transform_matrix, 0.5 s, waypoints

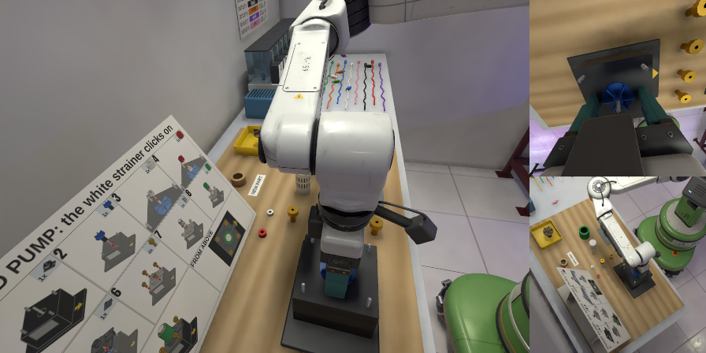R 664 197 108, 0 0 -100, -7 -100 0, 72. Base. Camera 691 446 494, 23 -74 -63, -97 -21 -10
matrix: 0.997 -0.072 -0.001 0.664 -0.072 -0.997 -0.002 0.197 -0.001 0.002 -1.000 0.108; gripper: 0.072
base: 0.000 0.000 0.000

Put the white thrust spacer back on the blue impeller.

matrix: 0.997 -0.071 -0.001 0.666 -0.071 -0.997 -0.003 0.196 -0.001 0.003 -1.000 0.149; gripper: 0.032
